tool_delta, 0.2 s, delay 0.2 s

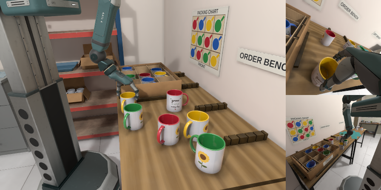R -93 347 783, 5 99 11, 92 0 -40, 92, tips 15 -7 124, 21 100 125, 4 100 126. Base. Camera 442, -2 41 91, 100 5 0

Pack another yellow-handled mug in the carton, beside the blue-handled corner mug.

R501500500500500500469t500514500i500488500m500486500 B500500500
